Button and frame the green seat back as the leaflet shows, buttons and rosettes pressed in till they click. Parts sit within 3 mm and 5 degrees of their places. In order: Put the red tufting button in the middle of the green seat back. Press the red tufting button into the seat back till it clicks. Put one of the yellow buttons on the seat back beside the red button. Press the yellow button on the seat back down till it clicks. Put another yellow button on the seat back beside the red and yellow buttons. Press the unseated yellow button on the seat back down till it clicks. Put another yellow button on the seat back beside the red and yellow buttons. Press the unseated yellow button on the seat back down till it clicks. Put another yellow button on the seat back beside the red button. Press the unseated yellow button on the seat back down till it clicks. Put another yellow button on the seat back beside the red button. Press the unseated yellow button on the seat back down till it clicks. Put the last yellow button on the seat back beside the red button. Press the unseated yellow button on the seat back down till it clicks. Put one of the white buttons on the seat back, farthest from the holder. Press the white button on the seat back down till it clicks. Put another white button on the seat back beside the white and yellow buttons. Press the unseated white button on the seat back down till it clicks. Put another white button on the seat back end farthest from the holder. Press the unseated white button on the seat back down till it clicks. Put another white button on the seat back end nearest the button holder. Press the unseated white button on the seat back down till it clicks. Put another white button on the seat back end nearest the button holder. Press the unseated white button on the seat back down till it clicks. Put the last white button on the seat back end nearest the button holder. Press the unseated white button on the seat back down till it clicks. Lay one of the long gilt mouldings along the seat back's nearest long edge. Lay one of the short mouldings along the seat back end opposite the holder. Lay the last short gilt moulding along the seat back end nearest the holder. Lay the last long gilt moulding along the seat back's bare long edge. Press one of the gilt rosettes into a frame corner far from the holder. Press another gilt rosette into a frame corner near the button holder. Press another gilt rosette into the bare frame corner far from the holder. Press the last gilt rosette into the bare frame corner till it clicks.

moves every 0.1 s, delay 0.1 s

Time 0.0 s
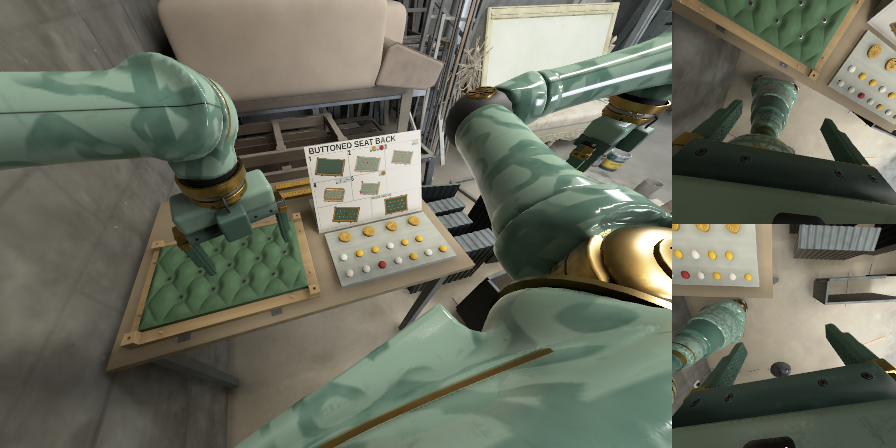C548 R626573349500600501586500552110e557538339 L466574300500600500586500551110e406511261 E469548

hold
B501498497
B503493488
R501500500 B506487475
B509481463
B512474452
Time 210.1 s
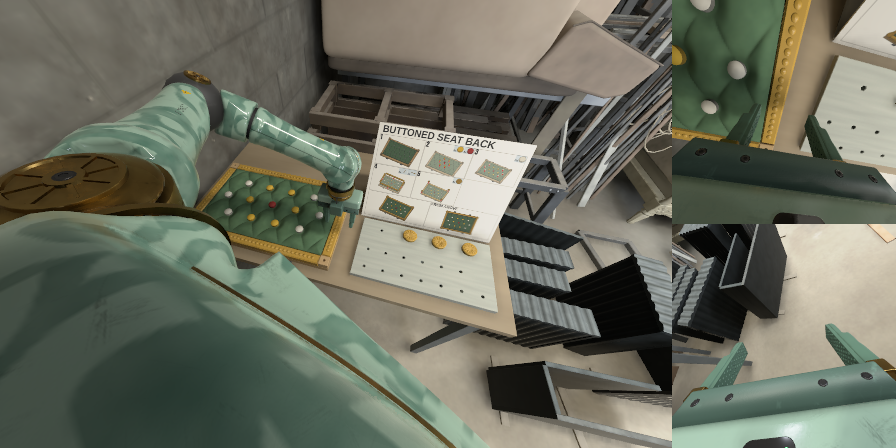C554 R601705155571567521509521403110e539599148 L506635348499600499596501471062e439546348 E543554

L555499497
L555499497
L555499497
L555500497
L554500497
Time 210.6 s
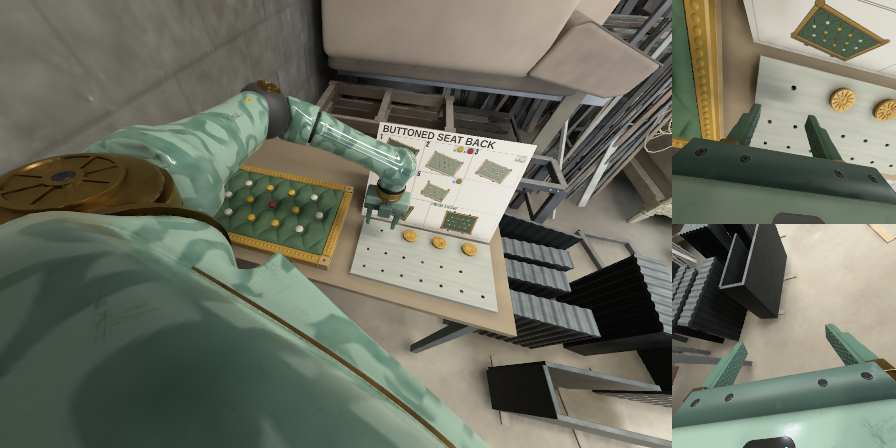C554 R601705155571567521509521403110e539599148 L537634346499600499596501471062e468550349 E543554

L553502497
L547507498
L530514499
L512519500
L502514501
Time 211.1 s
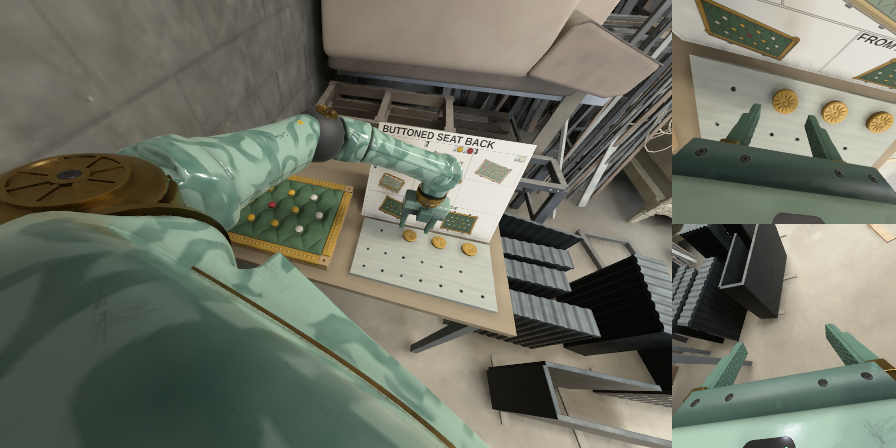C554 R600705155571567521509521403110e539599148 L560639344499600499596501471062e492555339 E543554

hold
hold
hold
L499500500
hold
hold
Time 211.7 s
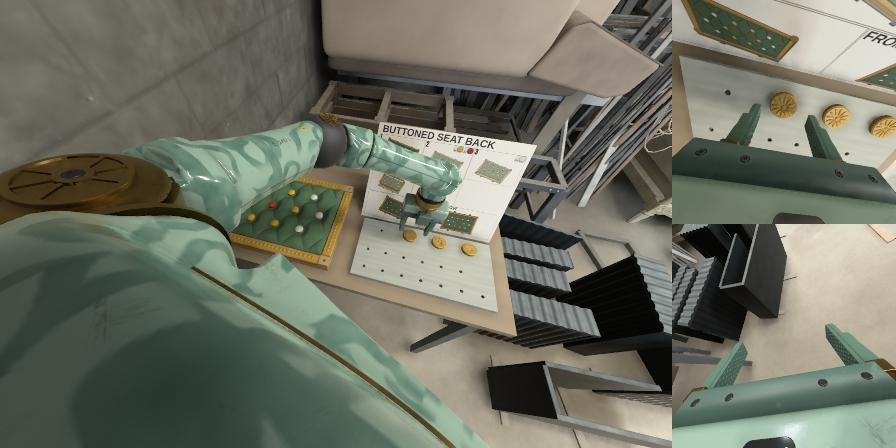C554 R601705155571567521509521403110e539599148 L560641345500600500596500471062e494558338 E543554

hold
L499510501500500499500
L499519502
L500520501
L500516500
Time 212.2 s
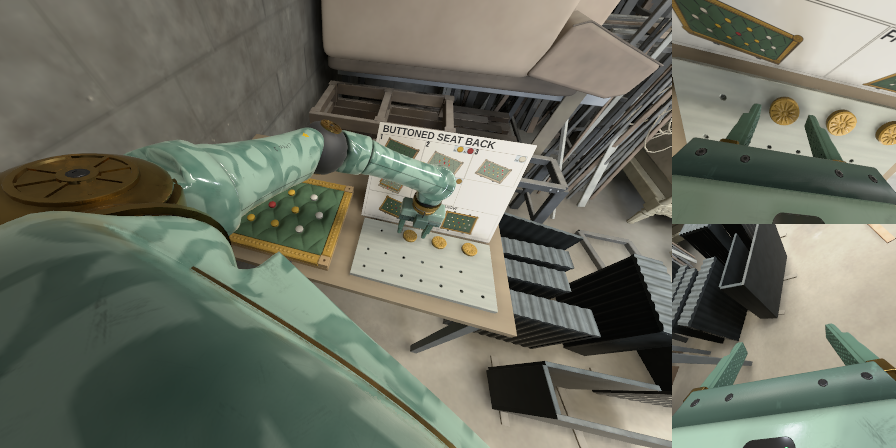C554 R601705155571567521509521403110e539599148 L560646345500600500596499471062e494560336 E543554

L500508500
hold
hold
L499500500500500500460
L500500500500500500460
L500500500500500500460
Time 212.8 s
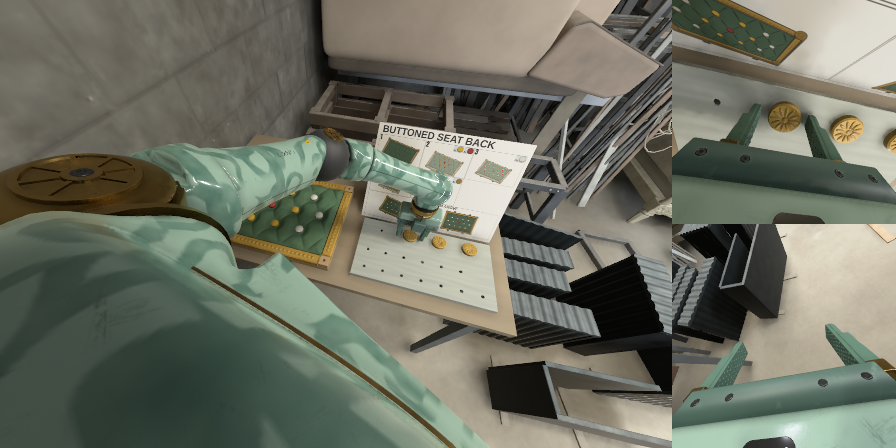C554 R601705155571567521509521403110e539599148 L560650345501600500596499471051e495563335 E543554

L500500500500500500490
L500497500500500500490
L500487500500500500490e498489505
L499474500e493481511
L492462497500500500500e485474518
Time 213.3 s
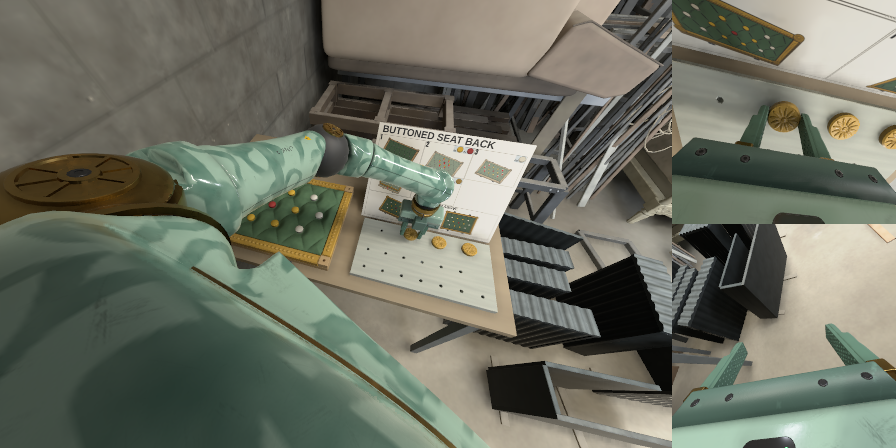C554 R601705155571567521509521403110e540599148 L560644345501600500596499471043e494559337 E543554

L483457494
L468467490
L454483486
L447494484
L446498483
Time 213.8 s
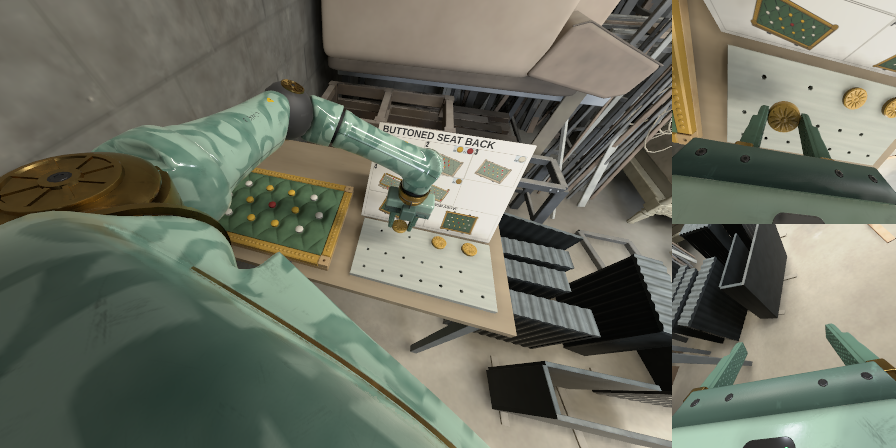C554 R601705155571567522509521403110e540599148 L544630340501600500596499471043e479549347 E543554

L445500483
L446500483
L446500483
L445500483
L446501483
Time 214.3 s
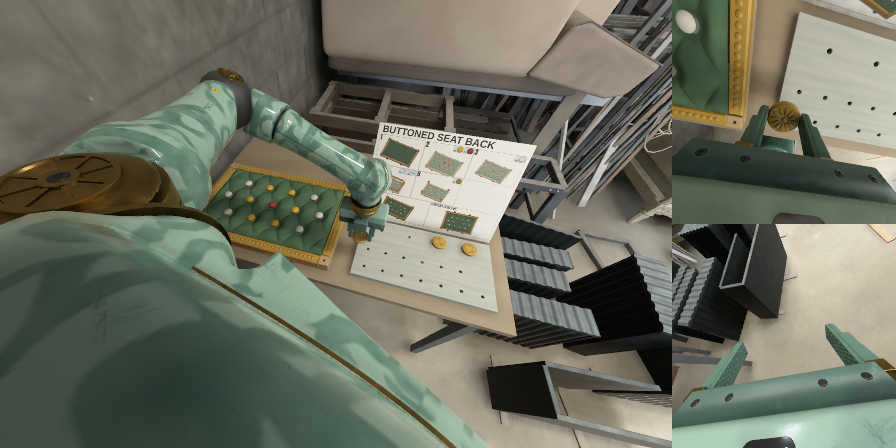C554 R601705155571567522509521403110e540599148 L515630332501600500596499471043e453546350 E543554

L449501483
L459500487
L472500491
L486500496
L495500499
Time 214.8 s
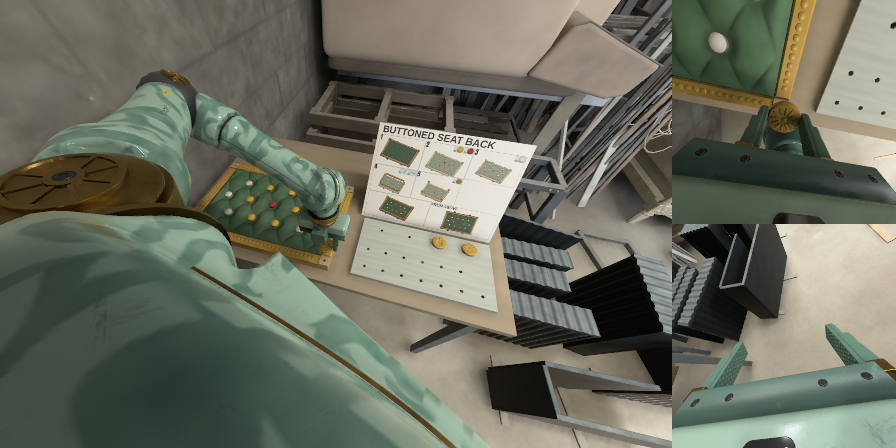C554 R601705155571567521509521403110e540599148 L493630325501600500596499471043e431545346 E543554

hold
hold
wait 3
L500511497
L499521494
L498524493
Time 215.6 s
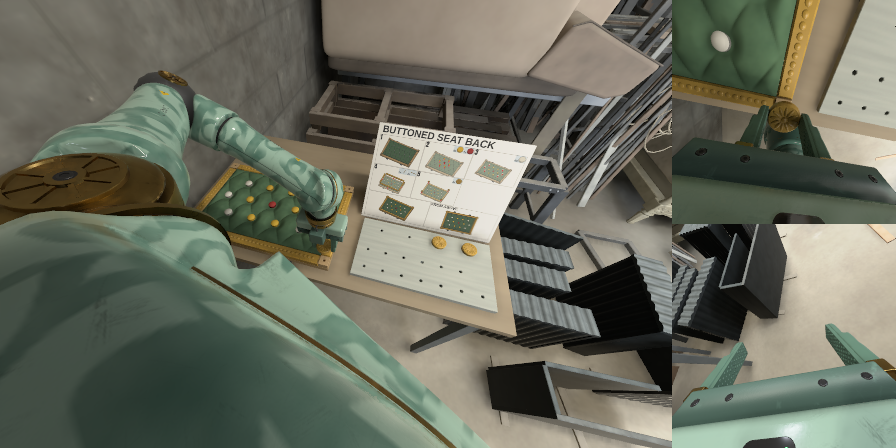C554 R601705155571567521509521403110e540599148 L493632324500600500596499471043e430546346 E543554

L498520494e509508501
L499511496500500500500
L500503499
hold
hold
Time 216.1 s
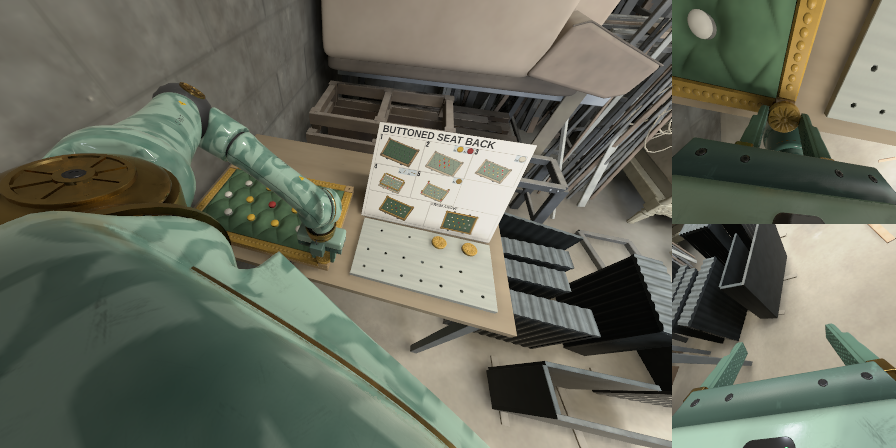C554 R601705155571567521509521403110e539599148 L492640322500600500596500471043e434549346 E543554

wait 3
L500503499
L500507499
L500509500
L500509500
L500509499
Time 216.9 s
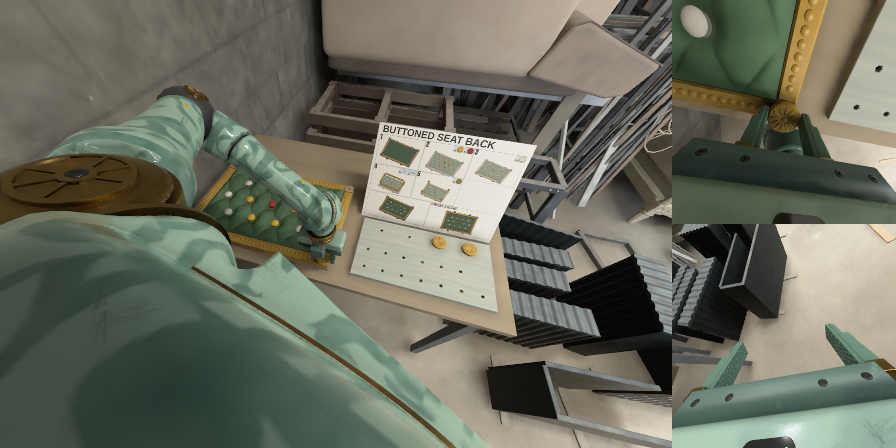C554 R601705155571567521509521403110e540599148 L492643322500600500596500471043e435551346 E543554

L500509500
L500511499
L500514499
L500514499
hold
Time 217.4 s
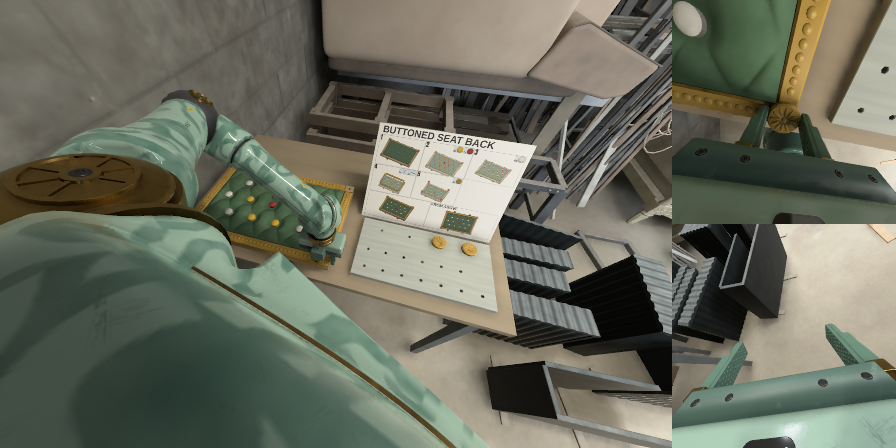C554 R601705155571567522509522403110e540599149 L492645323500600501596500471043e436552347 E543554

hold
L500507500
L500502500500500500512
L500500500
L500499500
L500490499
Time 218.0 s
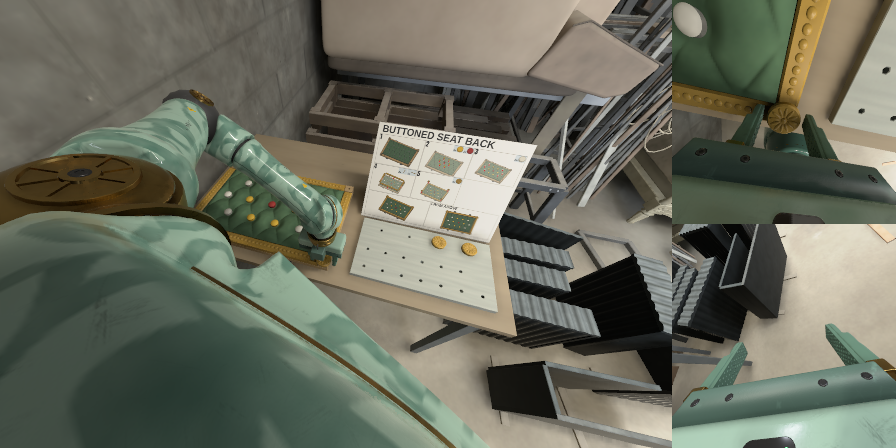C554 R601705155571567521509521403110e539599148 L492645322499600500596501471055e436552346 E543554

L498480500
L487475504500499499500
L474477508500497500506
L464486510499496500500
L460495511500496500500
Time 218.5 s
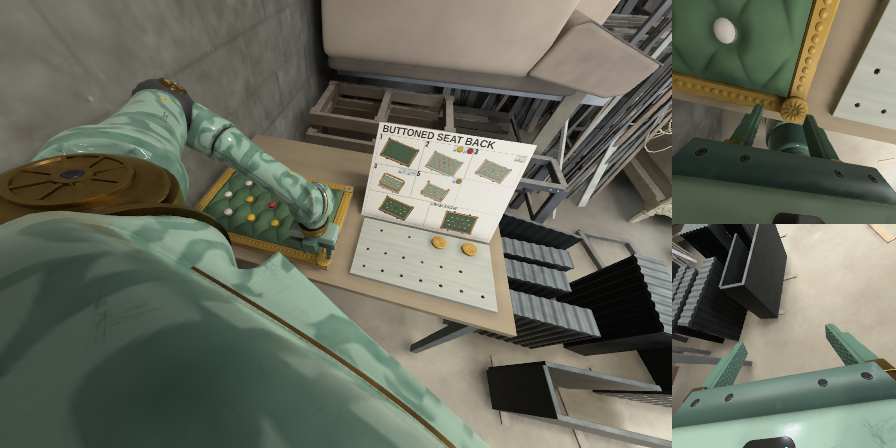C554 R601705155571567521509521403110e539599148 L486636324500600500596500473061e425546344 E543554

L467499509500497500500
L478500507500498501500
L489500504
hold
hold
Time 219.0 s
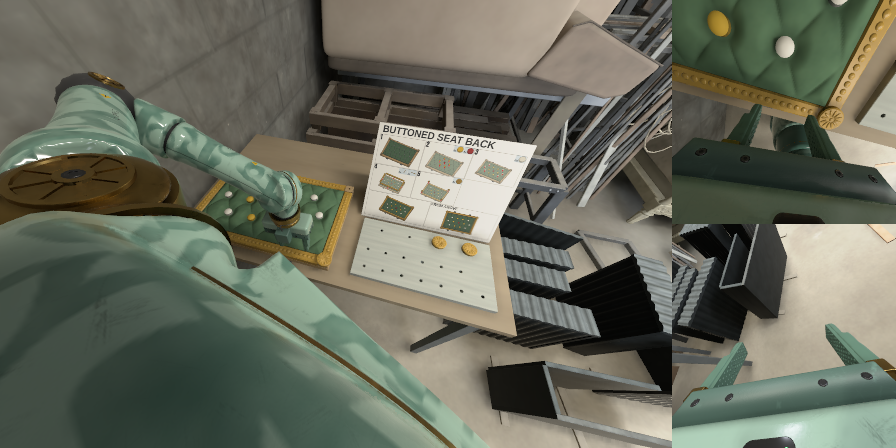C554 R601705155571567521509521403110e540599148 L472634328500600500598500478061e410542335 E543554

hold
B502501500
B506503498
B513506496
B520510495
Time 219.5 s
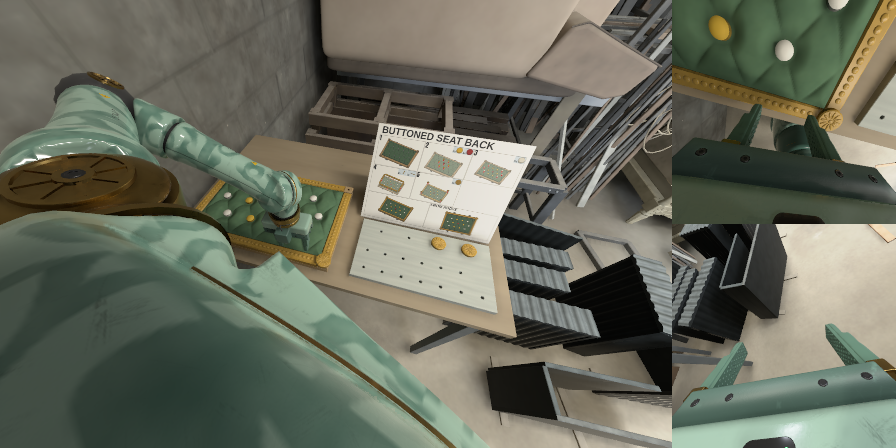C554 R601705155571567522509522403110e540599148 L472634328500600500598500478061e410542335 E543554

B525513494
B530515492
B534516491
B535517490
B536517490
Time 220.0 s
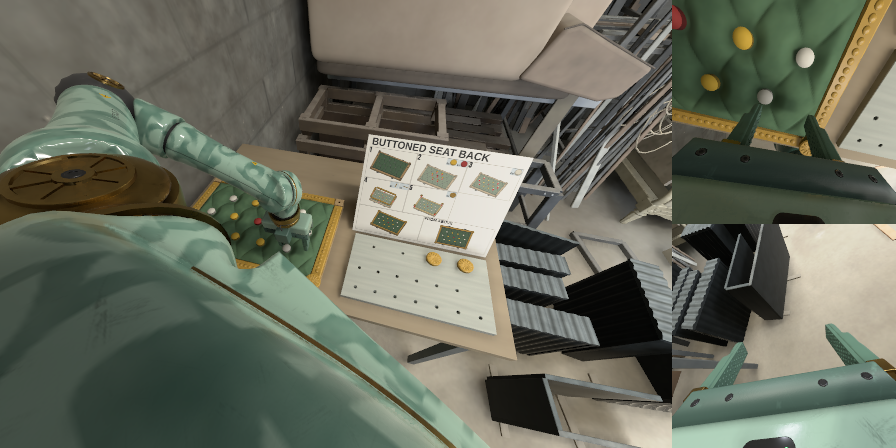C554 R601705155571567522509521403110e539599146 L472634328500600500598500478061e409542333 E543554

B535517490
B534517491
B530515492
B525512494
B520509495
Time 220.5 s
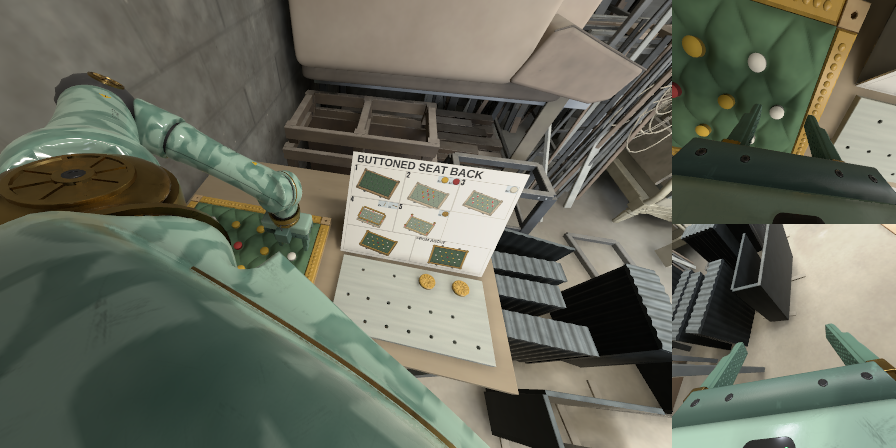C554 R601705154571567521509521403110e539599146 L472635328499600500598500478061e409542333 E543554

B513506496
B506503498
hold
hold
hold
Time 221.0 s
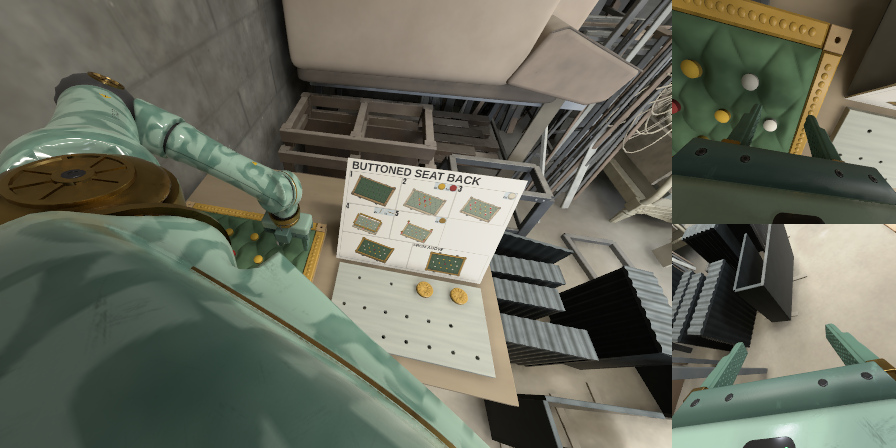C554 R601705155571567521509521403110e540599148 L472634328500600500598500478061e410542336 E543554

hold
hold
hold
L510500496
L523500493
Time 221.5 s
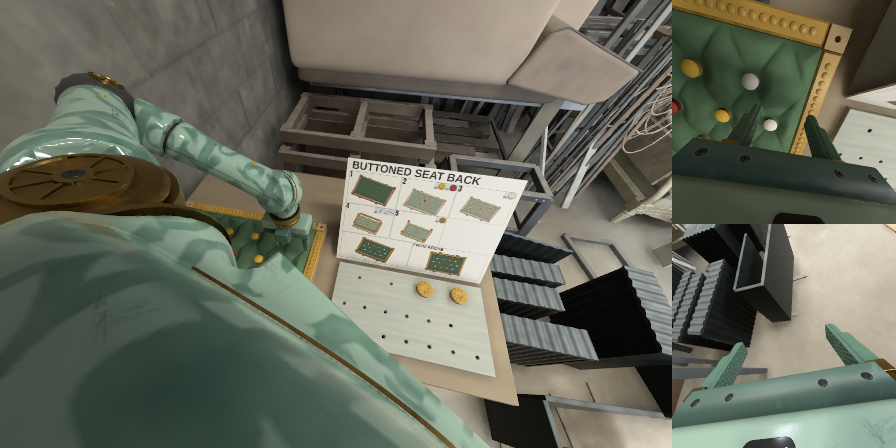C554 R601705155571567521509521403110e540599148 L472634328499600500598501478061e410542336 E543554

L535500491
L544500488
L548499486
L549499485500500499500
L549500485e555508513
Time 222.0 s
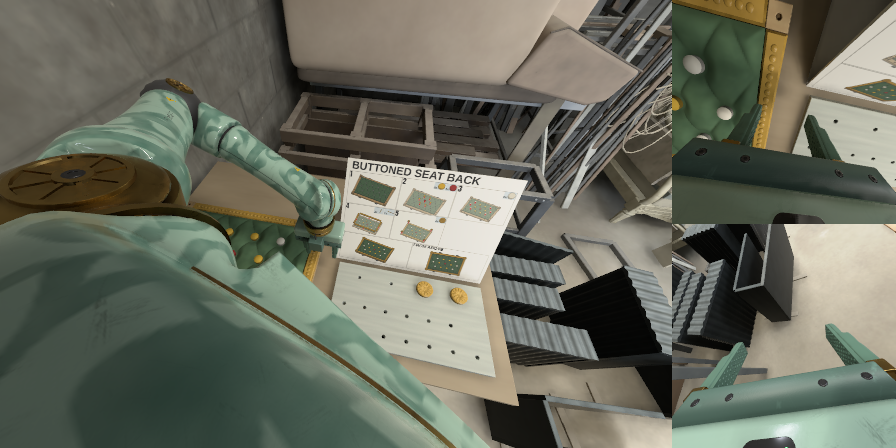C554 R601705155571567521509521403110e539599148 L494634321499600500598501478061e430548345 E543554

L549500485
L550499486
L549499486
L548500485
L548500485
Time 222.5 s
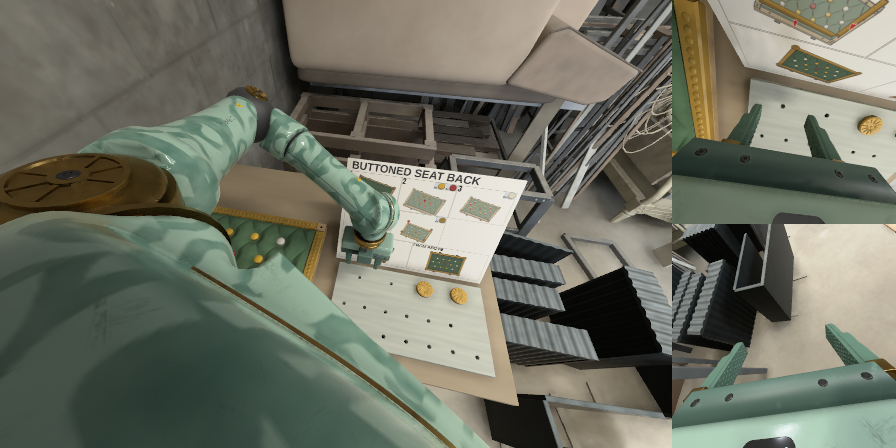C554 R601705155571567521509521403110e539599148 L521635313499600500598501478061e461552349 E543554

L549499486500500499500
L549499486
L549500485
L548501486
L546504487
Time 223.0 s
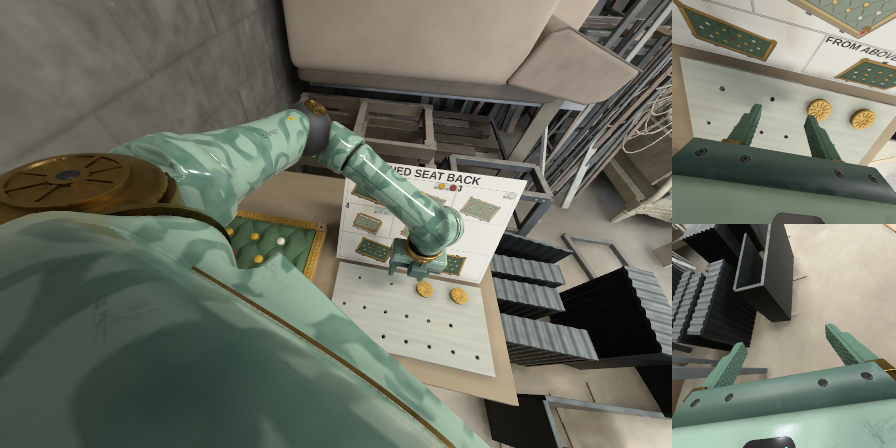C554 R601705155571567521509521403110e539599148 L548635305500600500598500478061e487555342 E543554

L540508488500500499500
L525514493
L509517498
L501512501
L500504501
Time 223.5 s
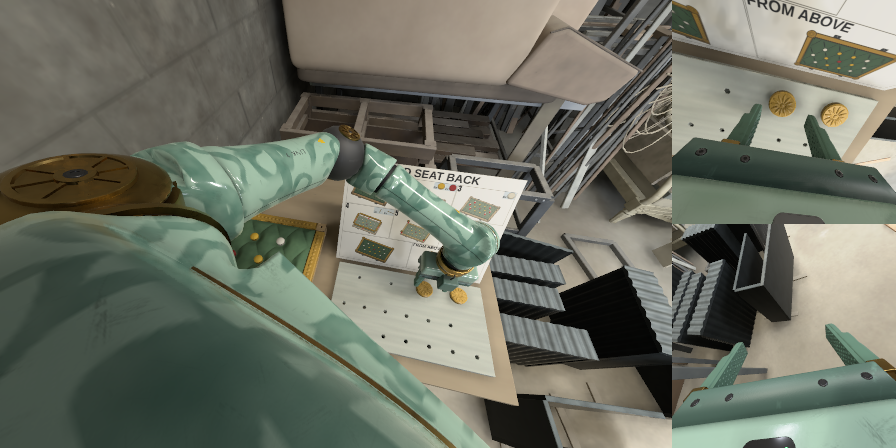C554 R601705155571567521509521403110e539599148 L562641301500600500598500478061e501560332 E543554

hold
hold
hold
hold
hold
L498509501
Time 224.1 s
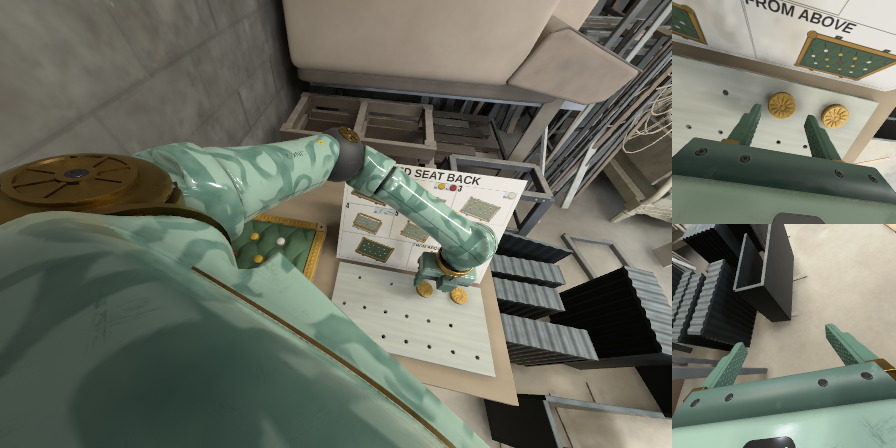C554 R601705155571567521509521403110e540599148 L562641301500600500598500478061e501560332 E543554

L496518502500499499500
L497519502
L499515501
L500509500
hold
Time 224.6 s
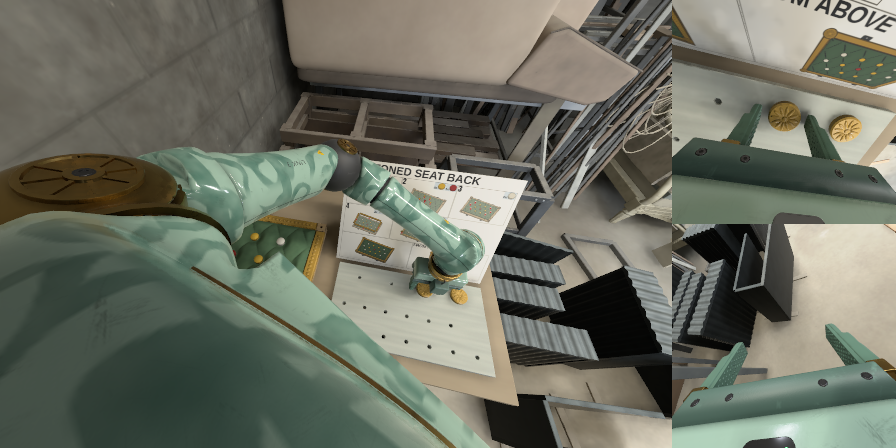C554 R601705155571567521509521403110e540599148 L561649302501600500598499479061e500565330 E543554

hold
L499499500500500500460
L500499500500500500460
L500500500500500500460
L499500500500500500490
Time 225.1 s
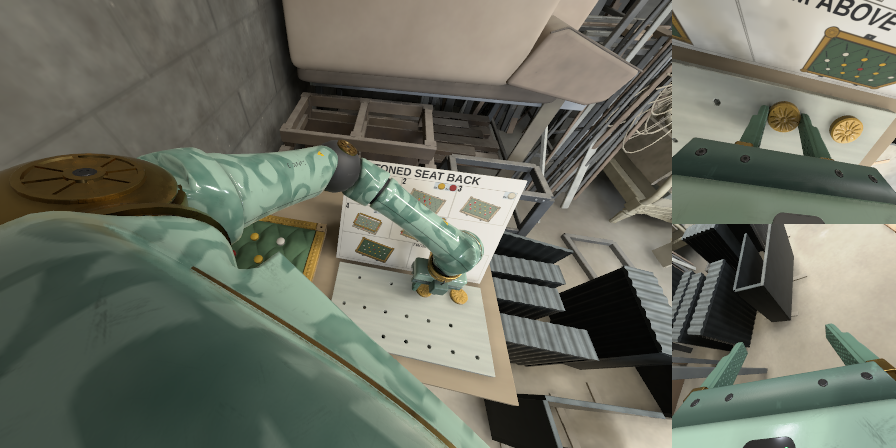C554 R601705155571567521509521403110e539599148 L561650302501600500598499479043e500565330 E543554

L499498500500500500490
L500488500500500500490
L499475500
L493462503
L485457506
L470467512
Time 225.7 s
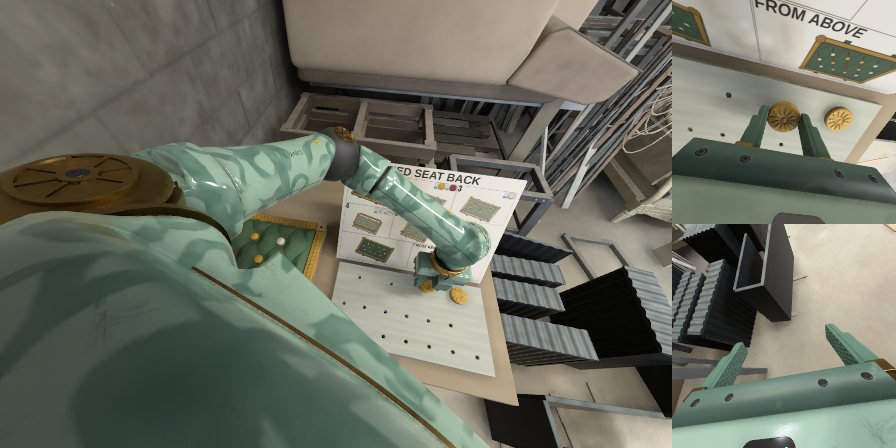C554 R601705155571567521509521403110e539599148 L560640302502600500598498479042e498559334 E543554

L457482518
L450493521
L449498521
L449500521
L449500521
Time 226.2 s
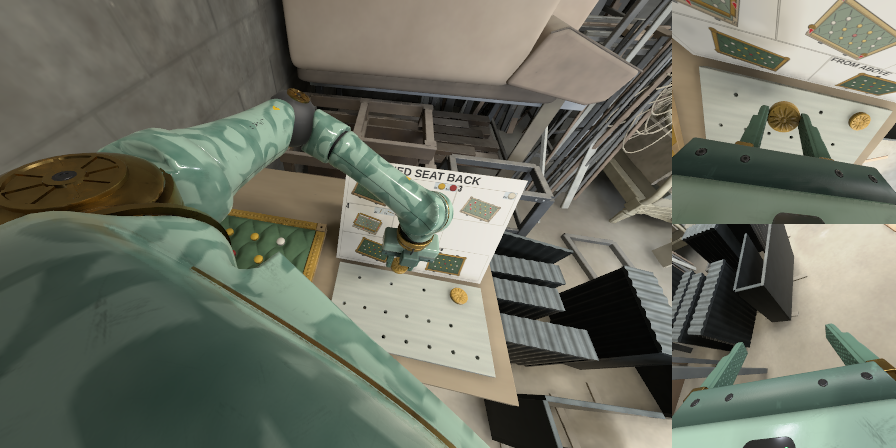C554 R601705155571567522509521403110e540599148 L538630311502600500598498479042e478551346 E543554

L448501521
L448501521
L448500521
L448500521
L449500521500500501500
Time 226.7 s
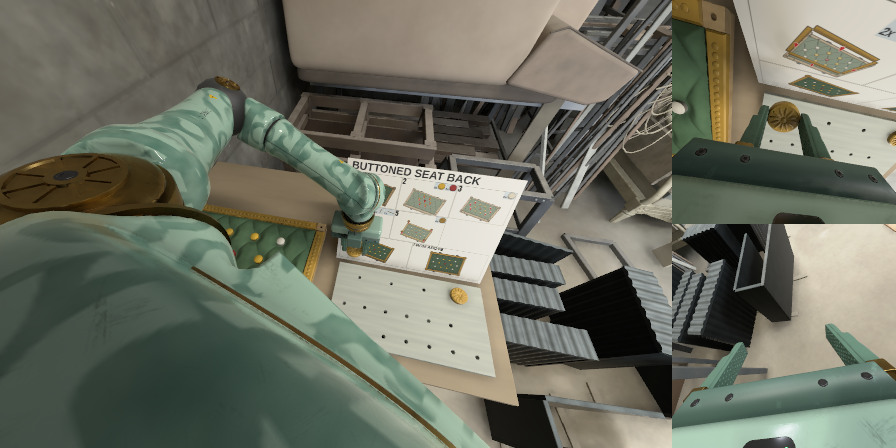C554 R601705155571567522509521403110e540599148 L510630323502600500598498479042e447548349 E543554

L449500522
L450500521
L450500521
L449499521
L449499521
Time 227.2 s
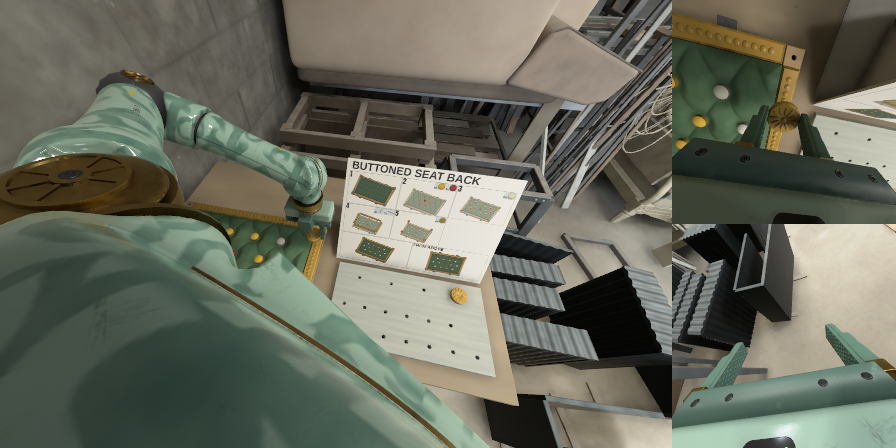C554 R601705155571567522509521403110e540599148 L483630335502600500598498479042e417543340 E543554

L450500521500500501500
L449500521
L450500521
L450500521e476492474
L449499521e480495475
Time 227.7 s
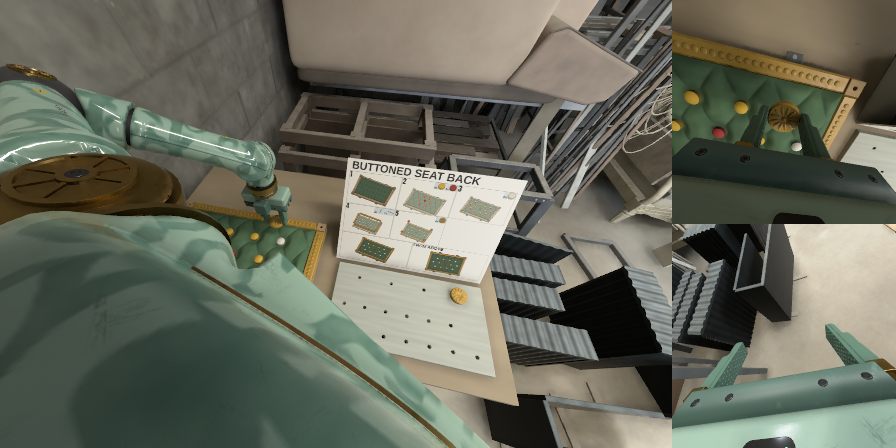C554 R601705155571567522509521403110e540599148 L455630347501600499598499479042e398535324 E543554

L450499521e483495477
L450500521
L450500521
L450499521
L450499521e495500491
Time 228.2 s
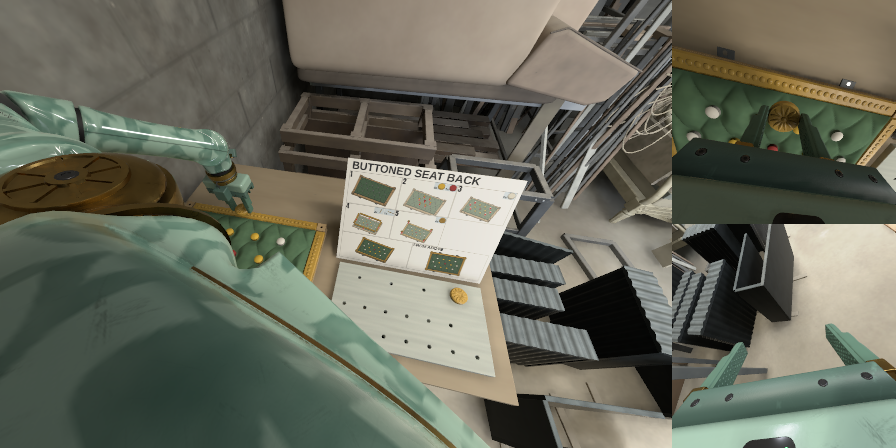C554 R601705155571567521509521403110e540599148 L427630359501600499598499479042e390533313 E543554

L450499521e497503495
L450500521e499506499
L450500520
L450500521
L451500521
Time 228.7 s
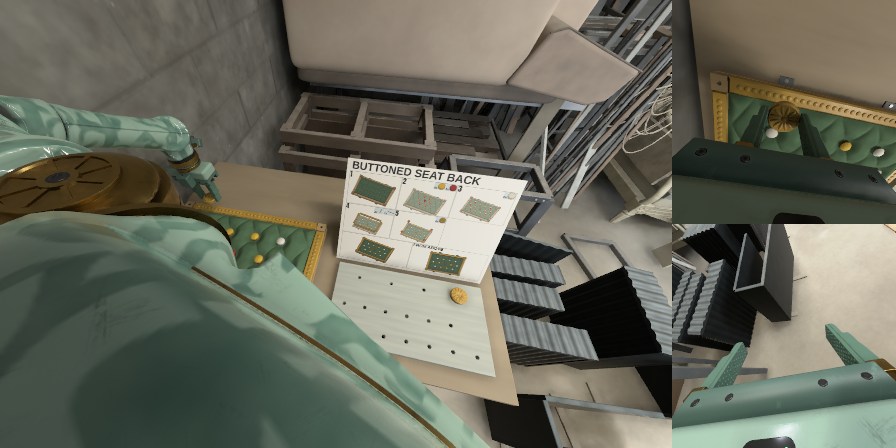C554 R601705155571567521509521403110e540599148 L400630370502600500598498479042e389534311 E543554

L454500519
L463500515
L475499511
L487499506
hold
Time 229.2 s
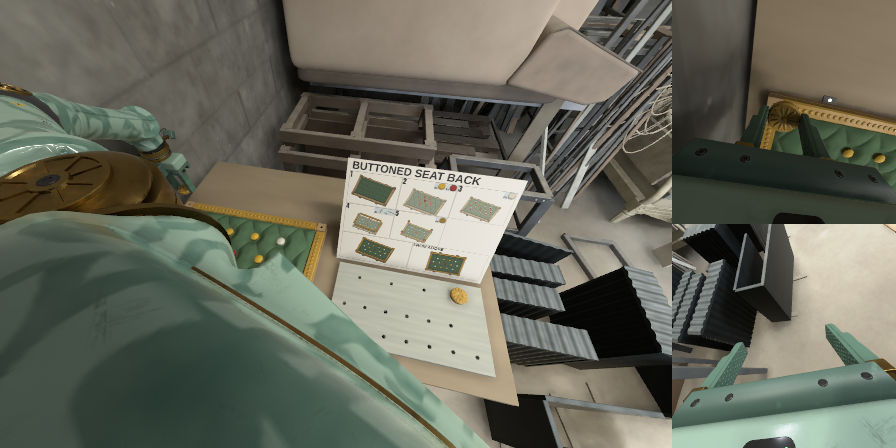C554 R601705155571567521509521403110e540599148 L378630379501600500598499479042e394538319 E543554

hold
hold
hold
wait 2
L498511496
L496521493
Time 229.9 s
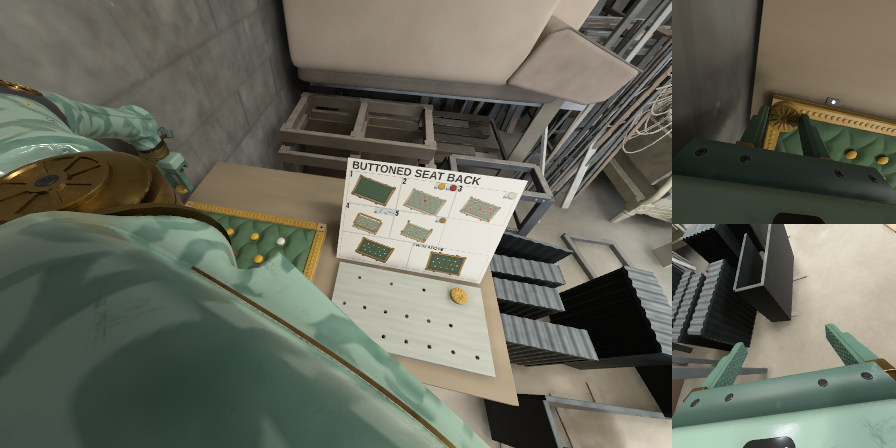C554 R601705155571567521509521403110e540599148 L377630380501600500598499479042e395538320 E543554

L495523492
L495520493
L497511496
L499503498
hold
